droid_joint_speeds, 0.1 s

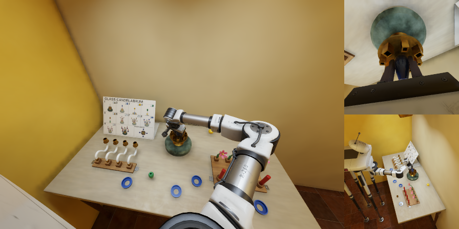R joints 27 97 -102 108 -110 78 95, 757 190 910, 38 -7 -92, 18 98 0, 35. Torso joints 679. Base. Camera 250 32 1483, 73 29 -62, 37 -93 0

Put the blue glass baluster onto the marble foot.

[0.00, -0.01, -0.01, -0.01, -0.01, -0.01, 0.00, 0.59, 0.000, 0.000, 0.000, 0.00]
